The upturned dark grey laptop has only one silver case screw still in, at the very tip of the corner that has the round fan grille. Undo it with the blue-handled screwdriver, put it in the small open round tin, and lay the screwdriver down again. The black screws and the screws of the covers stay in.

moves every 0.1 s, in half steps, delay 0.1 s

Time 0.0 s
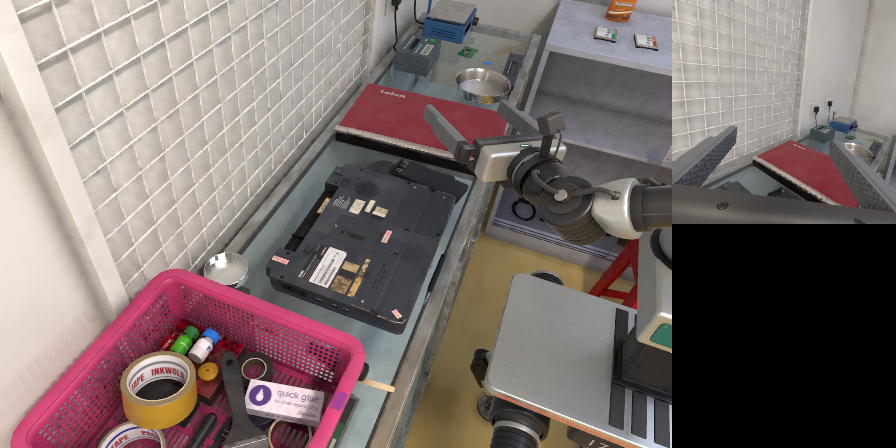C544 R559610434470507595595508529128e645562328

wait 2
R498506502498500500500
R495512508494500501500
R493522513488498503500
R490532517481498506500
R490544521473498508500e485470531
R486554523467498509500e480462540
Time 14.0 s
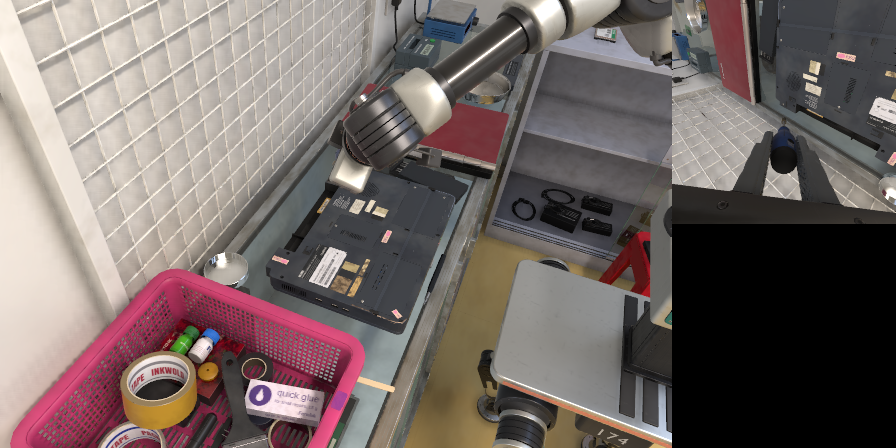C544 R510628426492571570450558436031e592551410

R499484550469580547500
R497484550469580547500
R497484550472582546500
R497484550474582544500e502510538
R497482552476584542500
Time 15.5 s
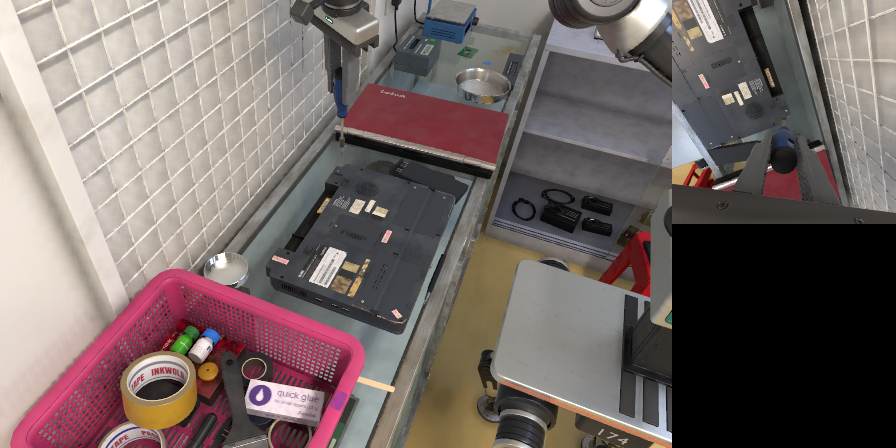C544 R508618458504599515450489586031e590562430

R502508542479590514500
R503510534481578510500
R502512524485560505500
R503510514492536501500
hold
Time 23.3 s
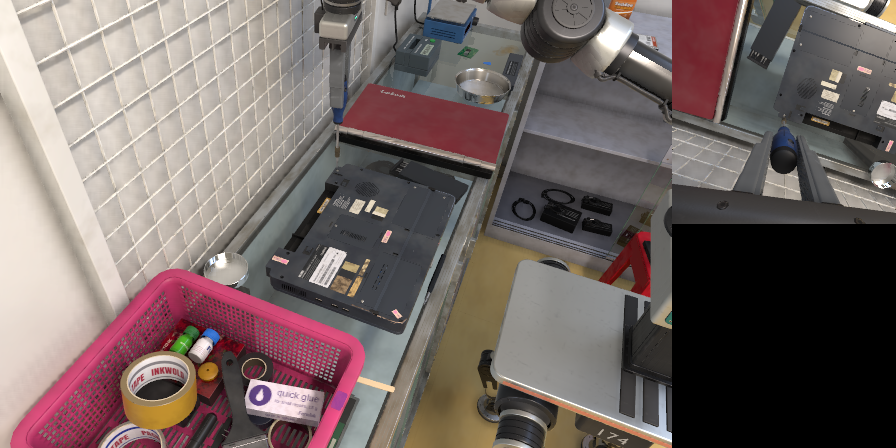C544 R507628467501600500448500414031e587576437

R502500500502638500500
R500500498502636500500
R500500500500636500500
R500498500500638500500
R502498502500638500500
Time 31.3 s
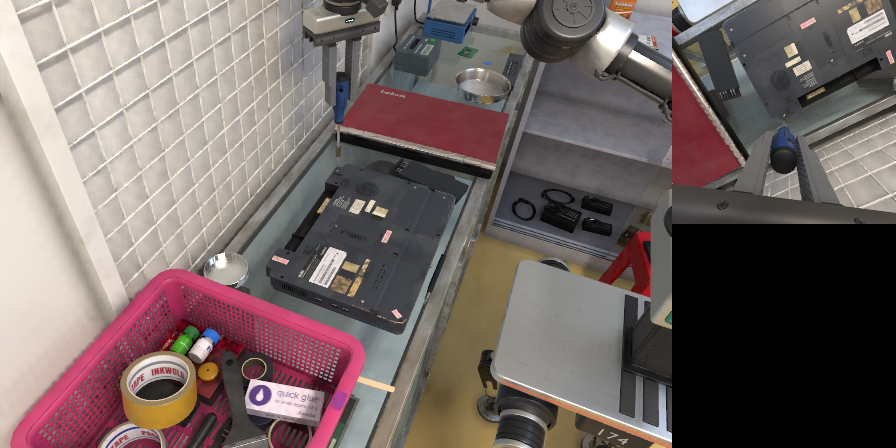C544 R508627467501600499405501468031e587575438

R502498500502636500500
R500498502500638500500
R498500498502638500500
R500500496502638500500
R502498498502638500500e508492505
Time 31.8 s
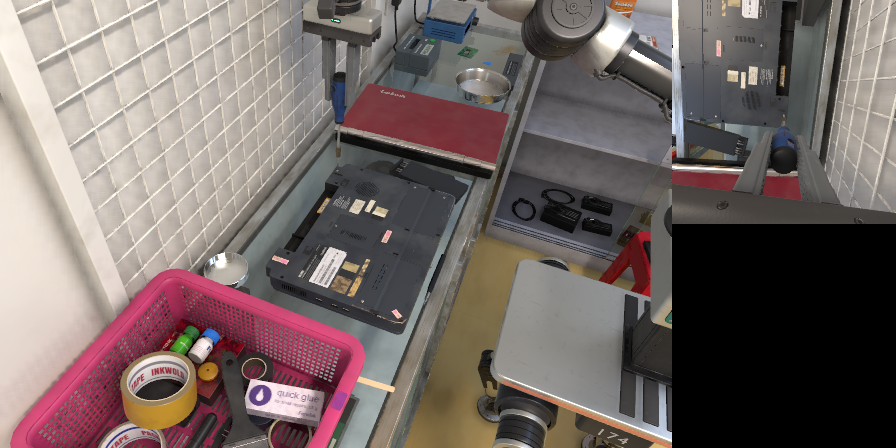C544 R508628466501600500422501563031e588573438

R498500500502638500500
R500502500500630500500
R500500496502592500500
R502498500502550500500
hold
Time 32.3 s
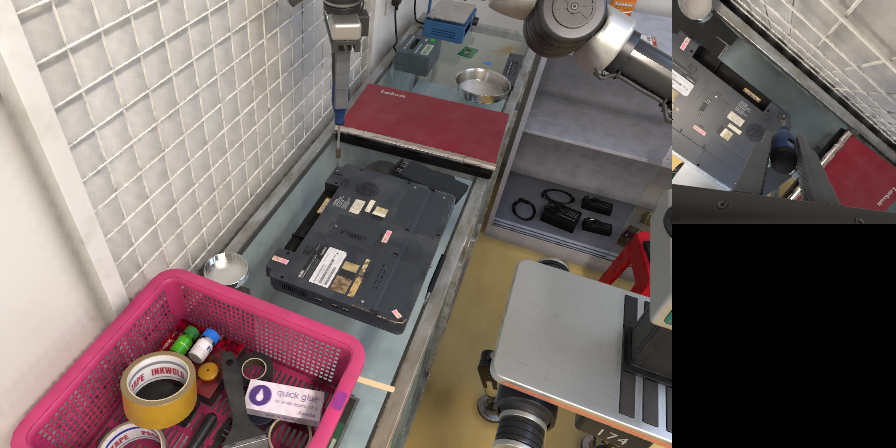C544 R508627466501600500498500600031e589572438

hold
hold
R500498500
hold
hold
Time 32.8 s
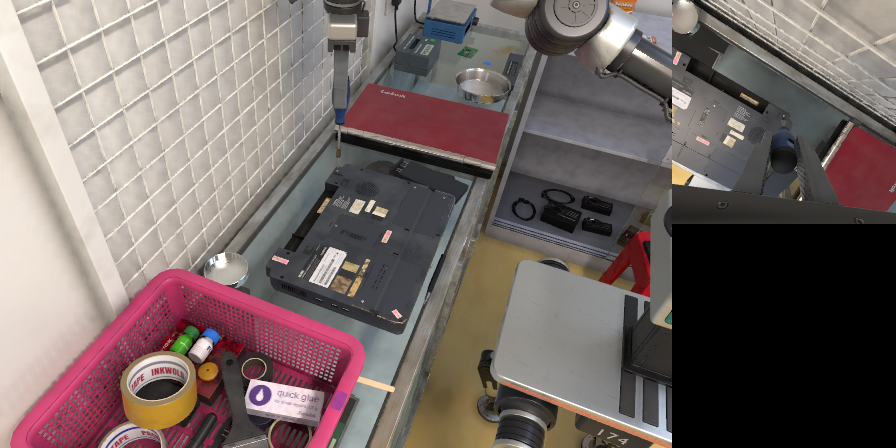C544 R508627466501600500502500600031e588573437

hold
R500506500
R500510500
R502514500
R502514500500494500500
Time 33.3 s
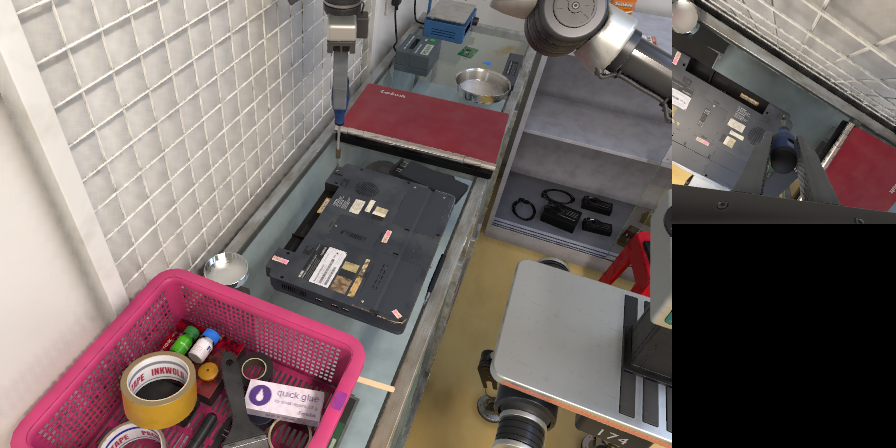C544 R508628466501600500502500600031e589573438

R500510502498456500500
R500510502498412500500
R500510502498380500500
R500510502498366500500
R500510502498362500500e501510510
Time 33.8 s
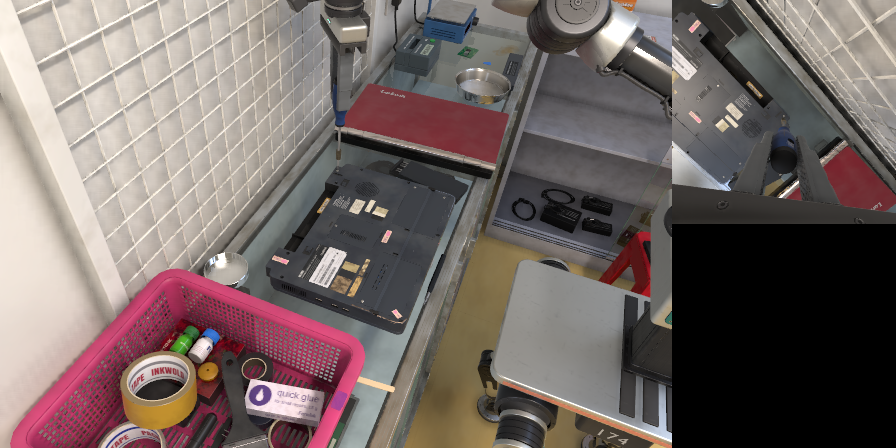C544 R508629466501600500455500589031e590572439

R500510502498362500500e499510510
R500510502498362500500e501510508
R500510502498362500500e499510506
R496510500500360498500e496512500
R496510500500360498500e496512500
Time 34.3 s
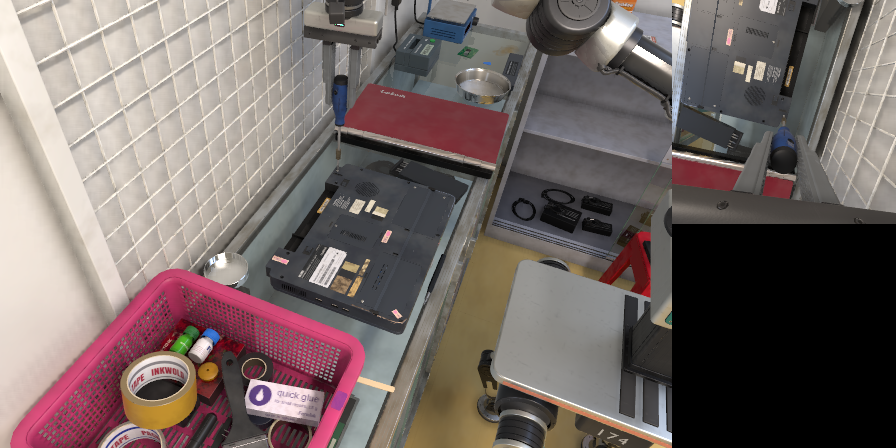C544 R508629467500600500400501501031e590574440

R500510500500360500500e498506504
R500510502498362500500e499506506
R500510502498362500500
R496510500500362498500
R496510500500360498500
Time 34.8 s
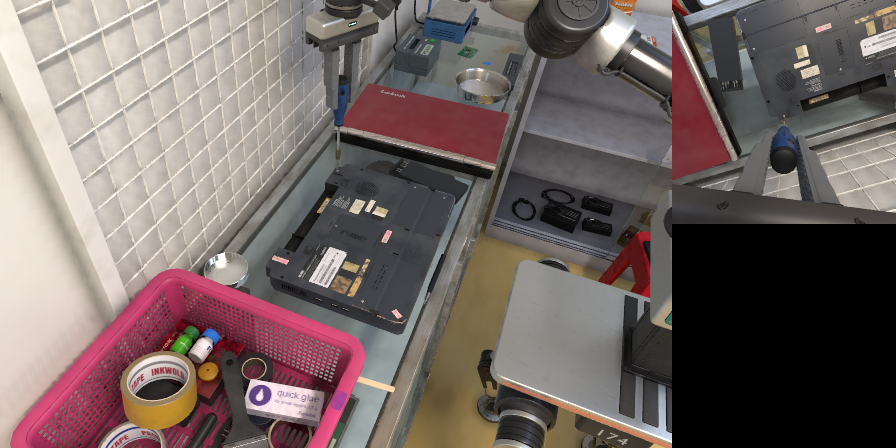C544 R508629466500600500437500422031e589574440

R500510500500360500500
R498510502498360500500
R500510502498362500500
R496510500500362498500
R498510500500360500500
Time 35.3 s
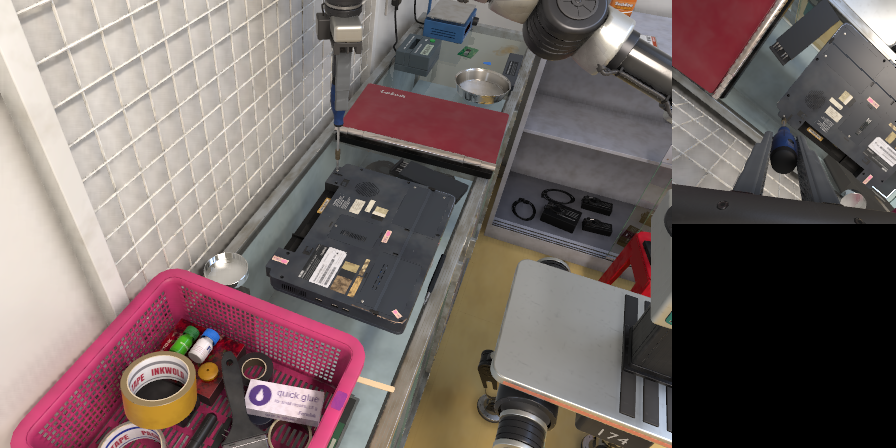C544 R508629466501600499532499405031e589575440

R498510500500360500500
R500510500500360500500e503506512
R498510500500362500500e501510510
R500510500500362500500
R500510502498362500500
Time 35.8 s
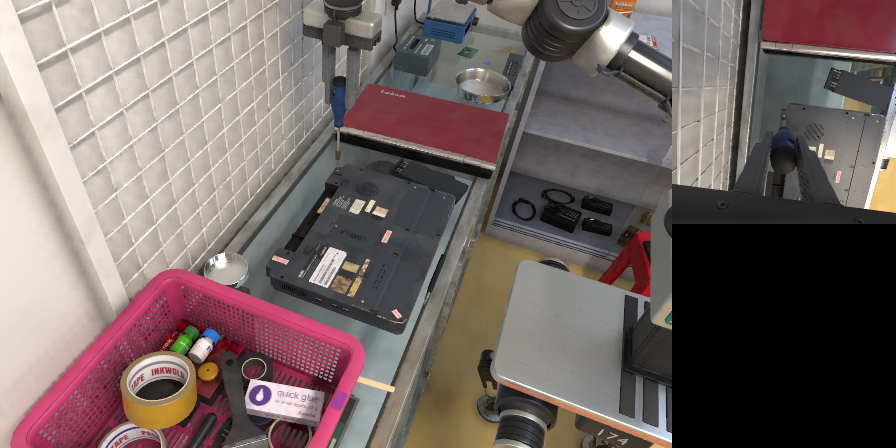C544 R508629466501600500597499476031e589576441

R500510502498360500500
R500510502498360500500
R500510500500368500500
R500510500500406500500
R496510500500448498500
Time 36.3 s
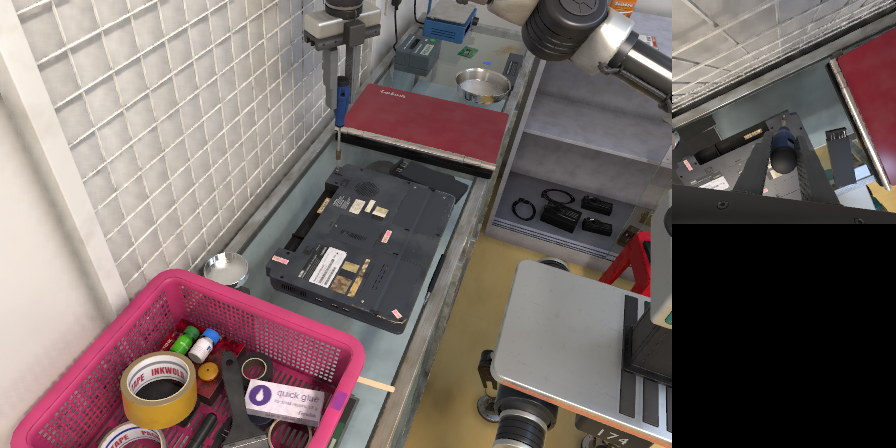C544 R508629466500600500574500567031e591575443

hold
hold
hold
hold
hold
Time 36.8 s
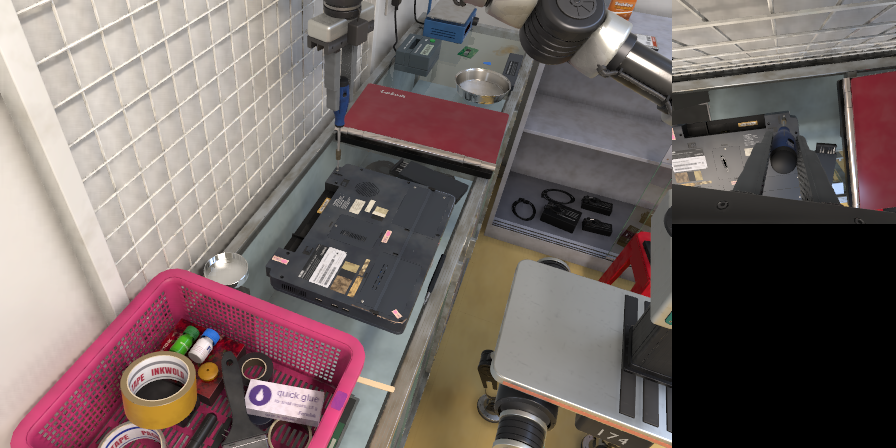C544 R508629466501600500563499577031e589576441

R498500500
R498490500500508500500
R498488502500544500500
R500490502500588500500
R500496500502620500500
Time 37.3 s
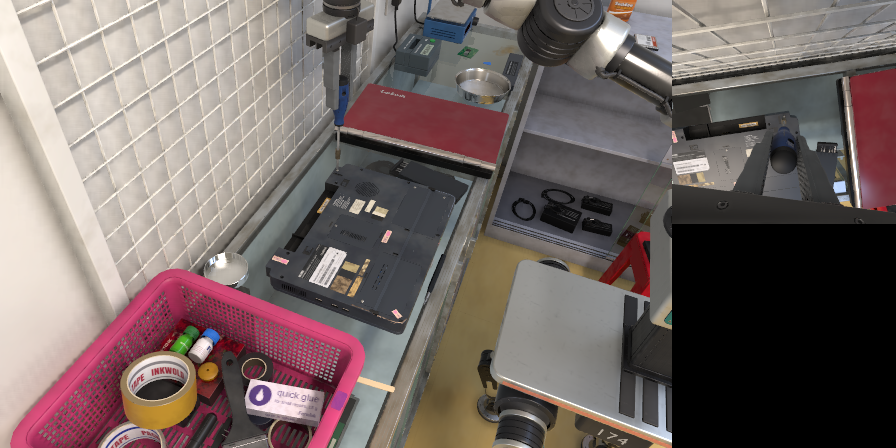C544 R508627466501600500578499562031e587577438

R500500500502632500500
R500498500502636500500
R500498500502636500500
R500500500502638500500
R500500500502636500500
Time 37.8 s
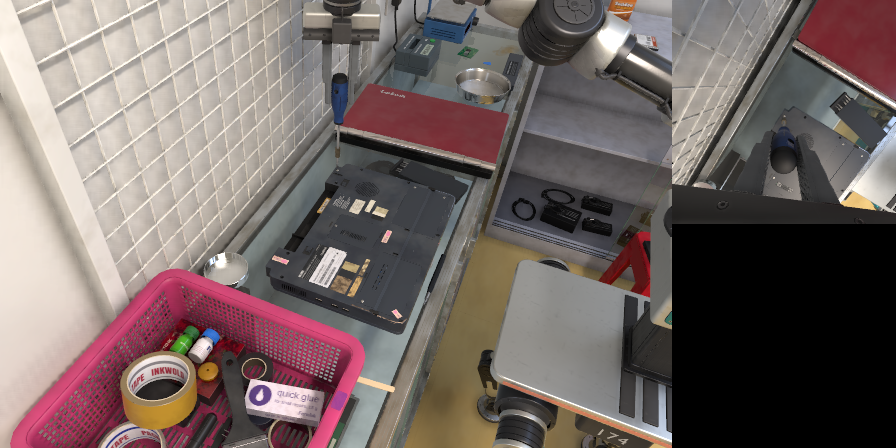C544 R507627466501600500598499479031e588576438

R500500500502638500500e498506502
R500500504500638500500
R500500502500638500500
R504500502500638500500
R502500498502636500500
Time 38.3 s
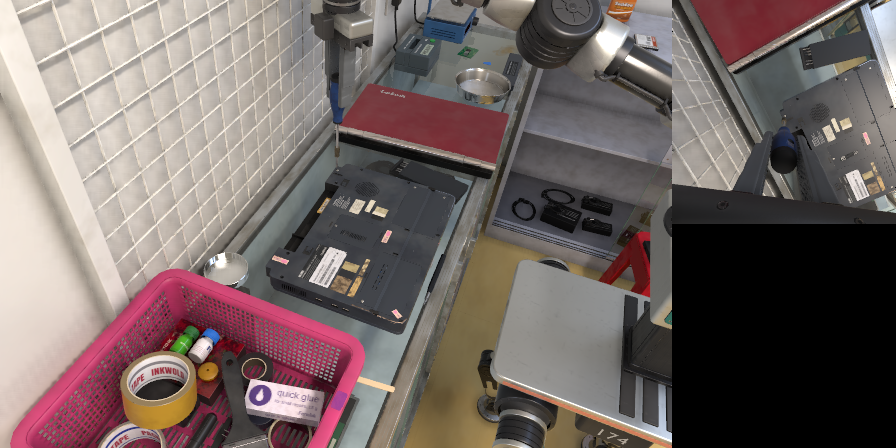C544 R507627466501600500526500403031e587576438

R502500500502636500500
R502500502500638500500
R502498502500638500500
R502498502500638500500
R500500498502638500500
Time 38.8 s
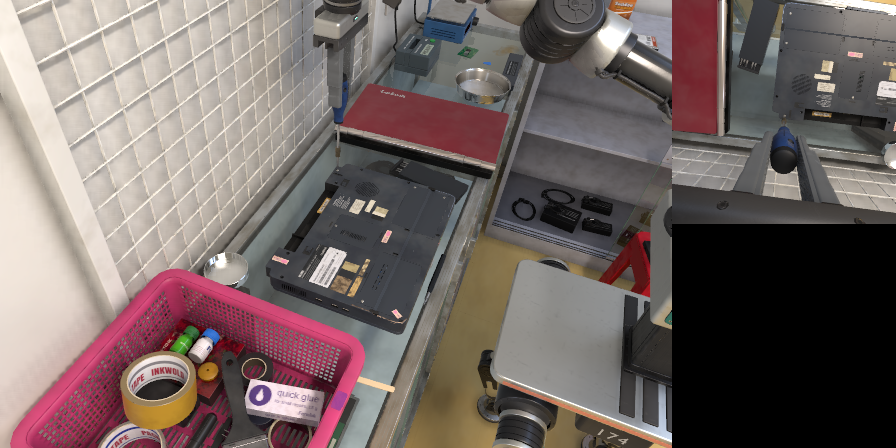C544 R508627467501600500440500420031e588575438

R500500496502638500500
R502500498502638500500
R502500502500638500500e498504500
R500498502500638500500
R500500500500636500500
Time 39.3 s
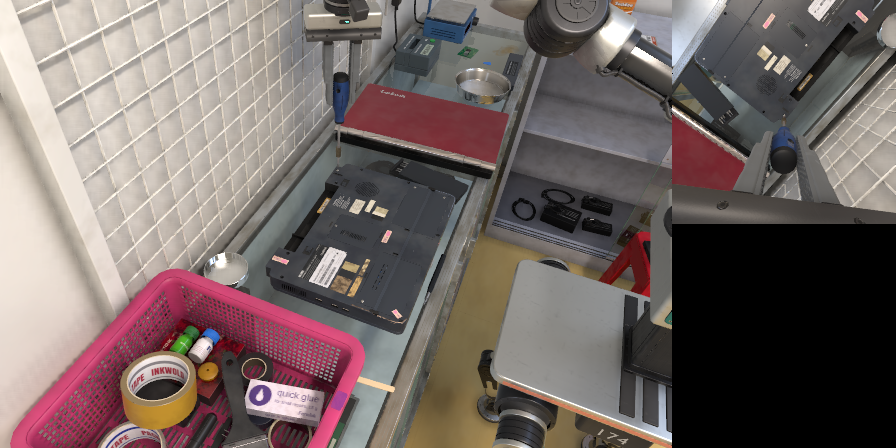C544 R508627467501600500400501508031e588574439

R500500496502636500500
R502500498502636500500
R500498498502638500500
R500500502500638500500e494502497
R498500500500630500500
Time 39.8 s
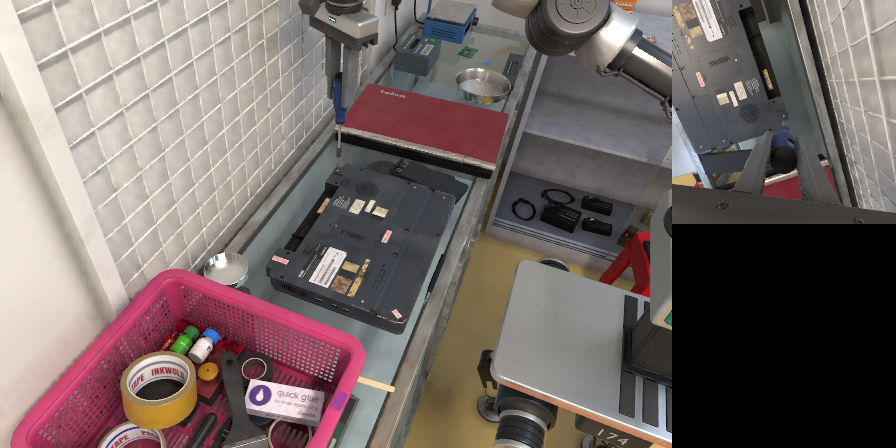C544 R508627466501600500453500588031e589573438

R500500500500594500500
hold
R500498498502518500500
R500500498
hold
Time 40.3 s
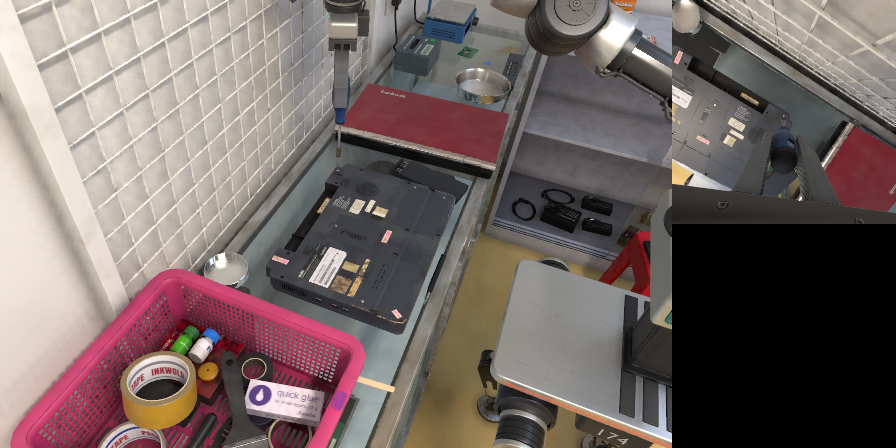C544 R508627466501600500502500600031e589572438

hold
hold
R500504500
R500510500
R500514500
R500514500500494500500
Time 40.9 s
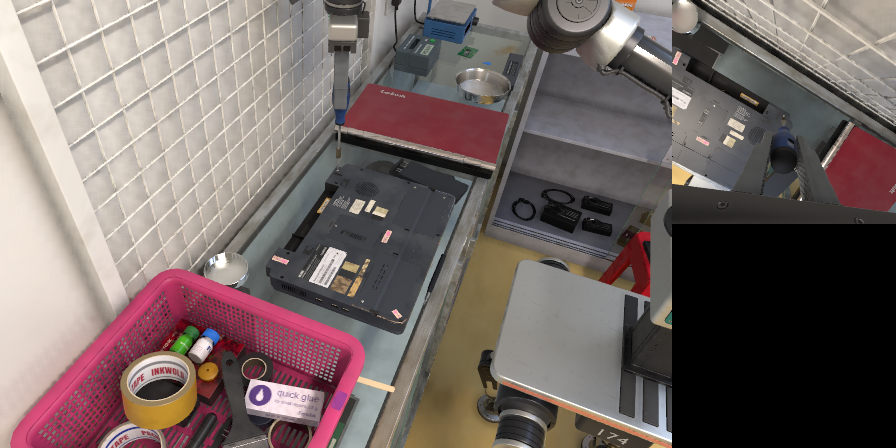C544 R508628466501600500502500600031e590572439

R500510504498456500500e499512508
R500510504498414500500e495516510
R500510504498380500500
R500510502498366500500
R500510500500362500500
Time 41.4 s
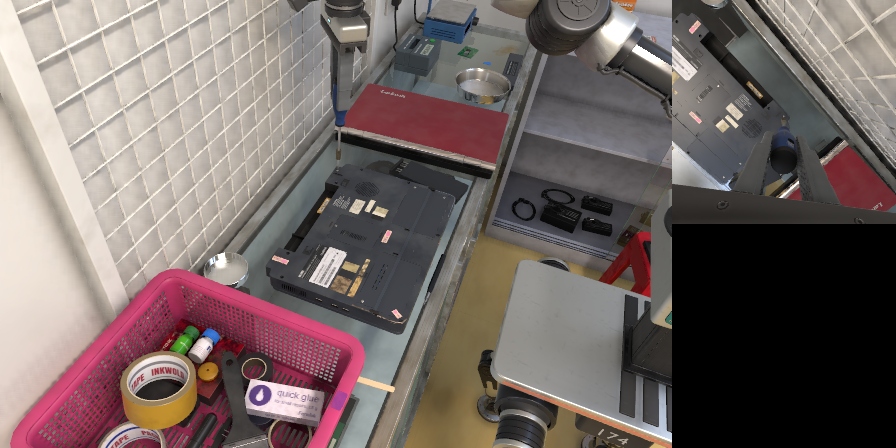C544 R508629466500600500456501590031e590573440

R500510500500362500500
R500510500500360500500
R496510504498360498500
R496510504498360498500
R496510500500362498500
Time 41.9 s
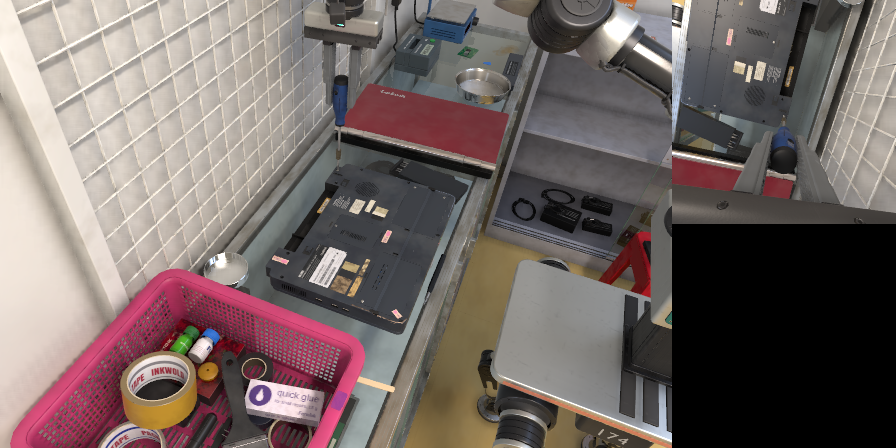C544 R508629467501600499400501501031e589575439

R498510500500362500500
R498510502498362500500e503510508
R498510502498360500500e499512508
R498510502498360500500e499512506
R498510502498360500500
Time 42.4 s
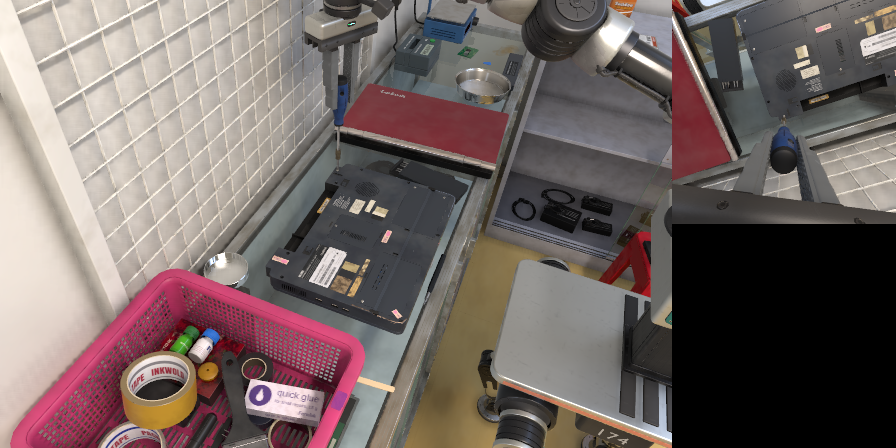C544 R508629466501600500437501422031e589575440

R498510502498360500500
R498510500500360500500
R498510498500362500500
R498510498500362500500
R498510502498362500500
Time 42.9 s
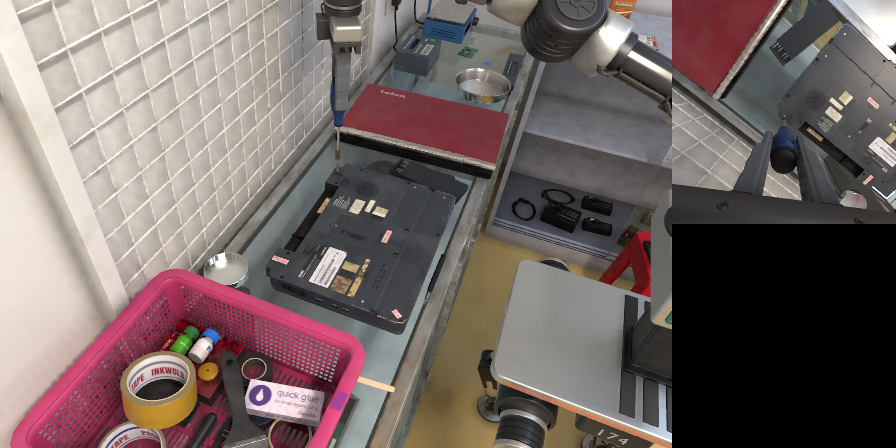C544 R508629466501600500541500409031e589575441

R498510502498360500500
R498510502498360500500
R498510498500360500500e501506510
R498510498500360500500e501508510
R498510502498360500500e503510508
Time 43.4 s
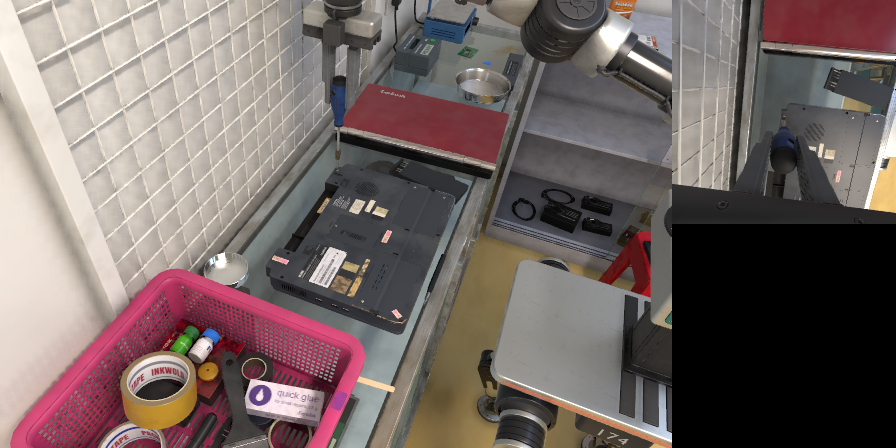C544 R508629466501600500597499476031e589576441

R500510500498362500500e501506510
R500510500498362500500e503504510
R500510502498368500500
R500510502498404500500
hold
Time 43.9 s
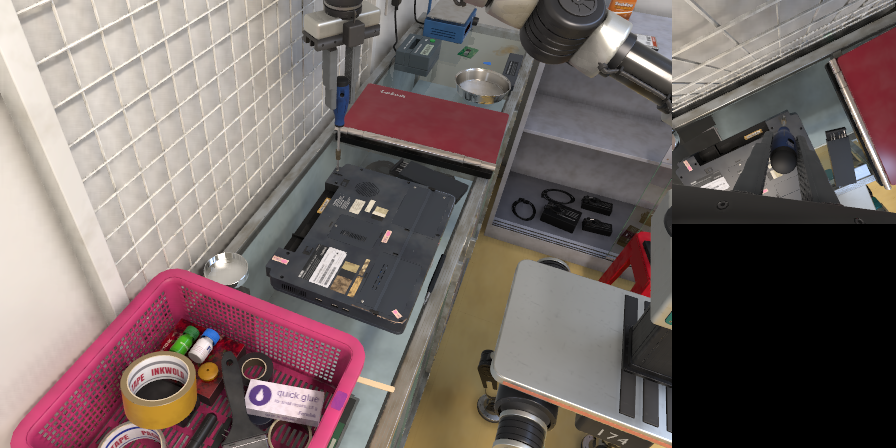C544 R508629466501600500574499567031e589577442

hold
hold
hold
hold
hold
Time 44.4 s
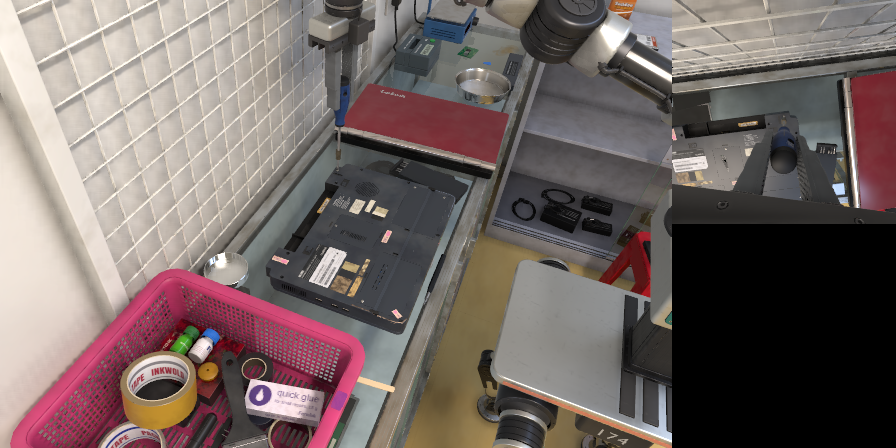C544 R508629466501600500564500577031e590576442

hold
R498500500
R496490500500506498500
R500488500500544500500
R500490498502586500500
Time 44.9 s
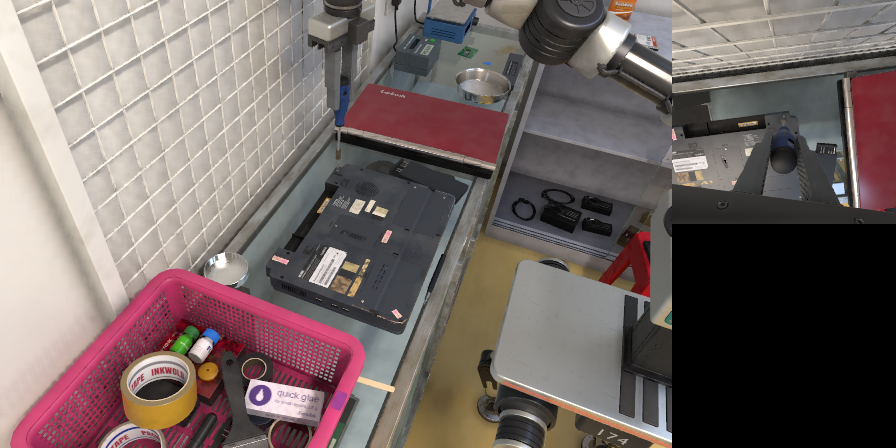C544 R507628466501600500569500573031e588577439

R502494500502620500500
R498500498502632500500
R498500500500636500500
R500500500502636500500
R500498502500638500500
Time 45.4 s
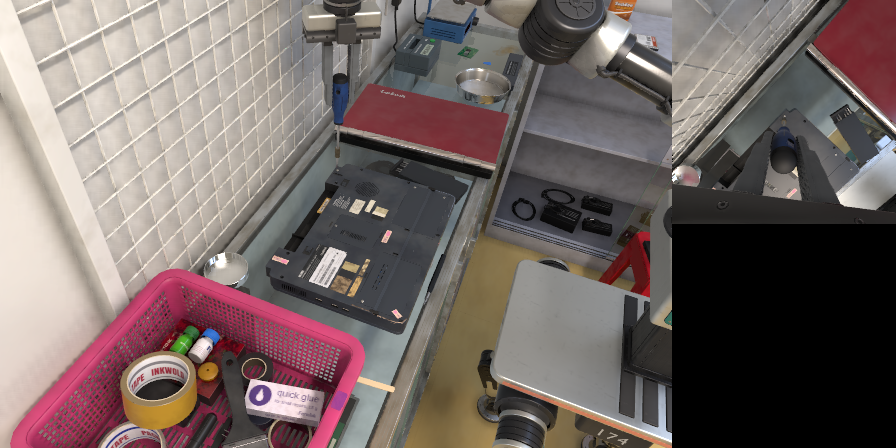C544 R508627466501600500599499489031e589576440

R496500500502638498500
R498500500502638498500
R498500500502636498500
R504500502502636500500e509496515
R502500500502636500500
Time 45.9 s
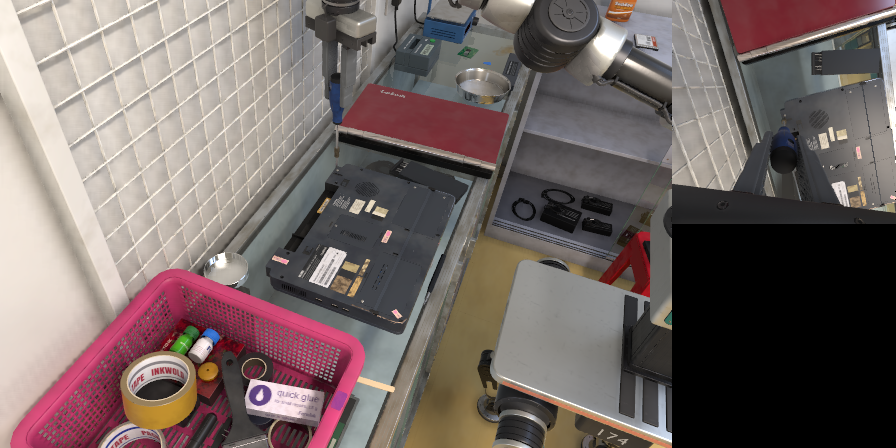C544 R507627466502600500545499410031e585578435

R502498502502638500500
R498498500502638500500
R500500500502638500500e513490513
R502500500502638500500
R506498503502638502500
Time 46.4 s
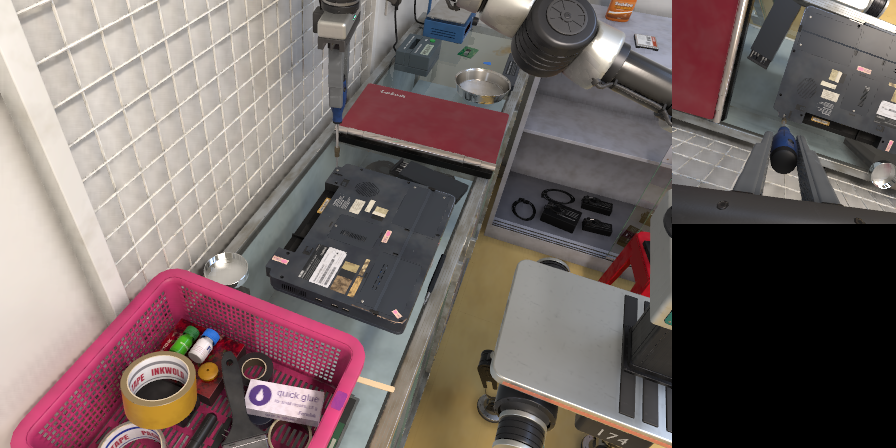C544 R507627467502600501448501414031e586577437

R502500500500638502500
R500500500500638500500
R502500500500638500500
R500500496502636500500
R502498500502636500500
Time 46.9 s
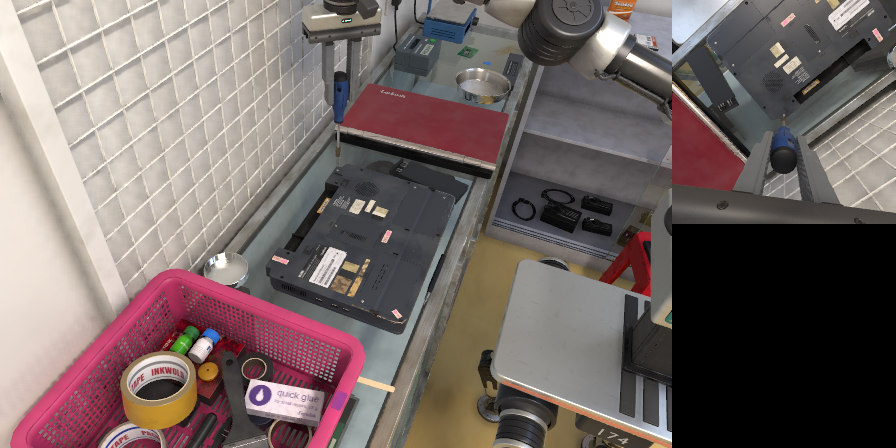C544 R508627466501600500401501488031e588575438

R500498500502638500500e504500502
R500500500500638500500
R500502496502638500500
R500500500502638500500
R500498500502638500500
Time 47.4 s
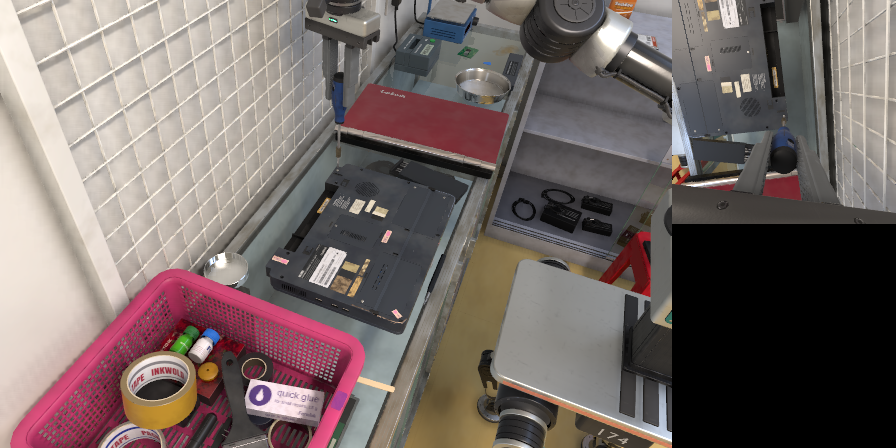C544 R508627466501600500436501577031e589574439

R498500498502630500500
R500498498502592500500
R500498500500550500500
hold
hold
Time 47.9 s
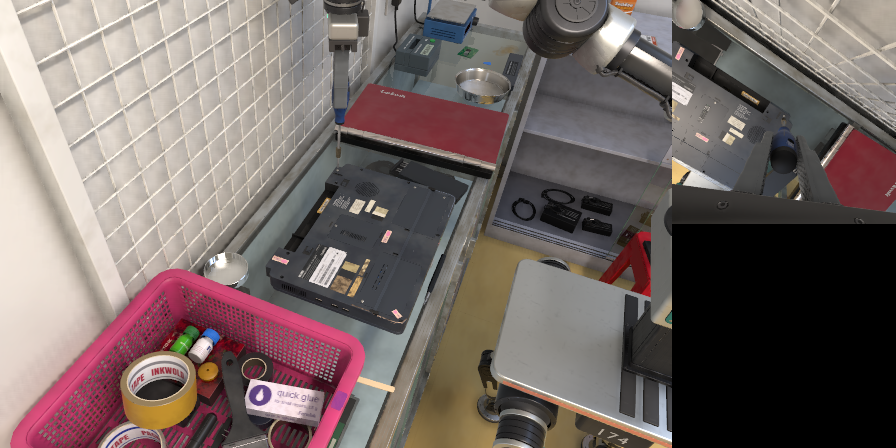C544 R508627466501600500502500600031e588574438

hold
hold
R502506500
R502512500
R502514500
